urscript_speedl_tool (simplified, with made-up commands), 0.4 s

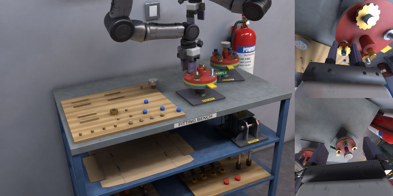R 239 317 1628, 7 99 15, 61 -16 78, 94. L 162 475 1329, 0 100 0, 63 0 -77, 32. Base. Camera 609, -2 42 91, 100 6 0

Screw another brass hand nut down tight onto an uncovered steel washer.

right: speedl(in_tool([0.000, 0.000, 0.000, 0.00, 0.00, 0.00]), a=5)
right: rq_move(0)
left: speedl(in_tool([0.000, 0.000, 0.001, 0.00, 0.00, 2.01]), a=5)
left: rq_move(201)
set_base([0.000, 0.000, 0.000])
